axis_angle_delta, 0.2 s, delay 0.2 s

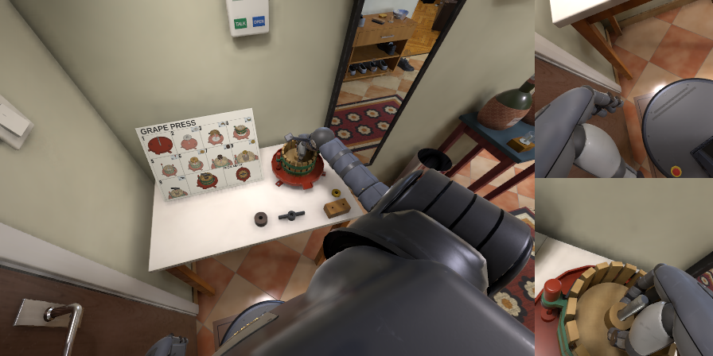R 489 -548 92, 12 11 -99, 78 -62 2, 18, tips 15 24 124, 15 69 125, 6 45 63, -10 42 56, -22 41 51. L 180 129 60, -48 -8 -87, -87 13 47, 96, tips 15 12 123, 21 -106 124, 4 -106 125, -13 -107 122, -28 -104 102. Base. Head -39 53. Camera 89 -76 743, 48 -36 -80, -63 -78 -2

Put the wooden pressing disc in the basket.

right position: 0.0 0.0 1.9; gripper: 2.9; thumb: 0.0 -0.9 0.0; index: 0.0 0.9 0.0; middle: 0.0 0.0 0.3; ring: 0.0 0.0 0.1; little: 0.1 -0.1 0.1
left position: 0.0 0.0 0.0; index: 0.0 0.0 0.0; middle: 0.0 0.0 0.0; little: 0.0 0.0 0.0
base: 0.0 0.0 0.0
